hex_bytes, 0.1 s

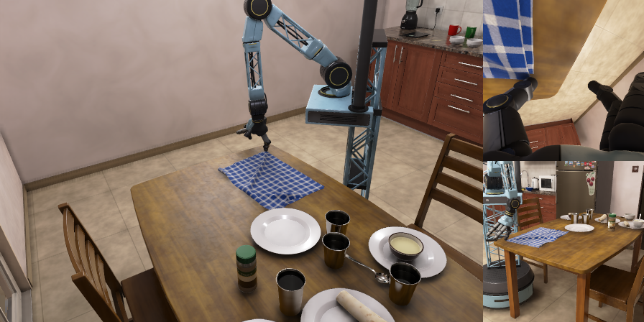R 45 926 1820, -1 92 39, -70 -28 66, 98, tips 0 -62 176, 30 125 157, 0 59 179, -30 125 157. Camera 968, -2 50 87, 100 5 0

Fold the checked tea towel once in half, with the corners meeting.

7F88077F58008008005F9800800800800800800800800800800800800
